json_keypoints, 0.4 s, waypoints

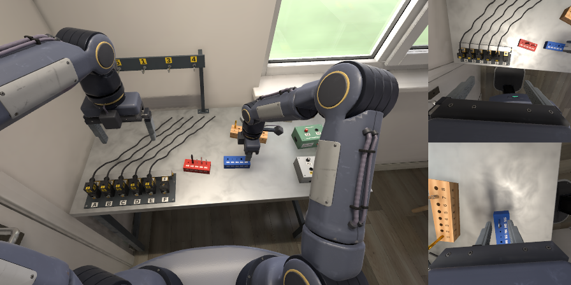R 508 -171 67, 0 0 -100, -100 6 0, 34. L 403 181 332, 0 0 -100, 0 -100 0, 110. Camera 48 -6 746, 61 -5 -79, -8 -100 0
{"right": {"points": [507.6, -170.5, 187.2, 534.8, -172.5, 67.2, 480.5, -169.0, 67.2]}, "left": {"points": [403.5, 181.3, 451.9, 403.2, 116.3, 331.8, 403.3, 246.3, 331.9]}}

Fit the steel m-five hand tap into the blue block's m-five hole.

{"right": {"points": [502.9, -174.8, 251.2, 533.2, -177.0, 131.2, 473.0, -173.1, 131.2]}, "left": {"points": [403.2, 181.3, 452.0, 403.1, 116.4, 331.9, 403.2, 246.4, 332.0]}}
